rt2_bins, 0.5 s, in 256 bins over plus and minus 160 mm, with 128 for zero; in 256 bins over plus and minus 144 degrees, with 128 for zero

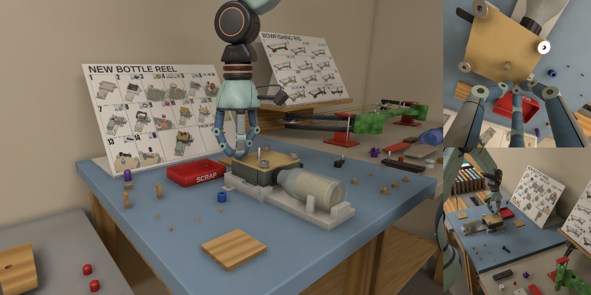R 423 233 78, 0 0 -100, 3 100 0, 15, tips 0 -16 147, 12 7 148, -13 8 147. Base. Camera -22 610 243, 77 -58 -26, -60 -80 -1

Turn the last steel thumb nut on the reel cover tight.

0 128 128 128 128 128 78 255 128 133 127 125 126 125 129 127 126 128 128 128
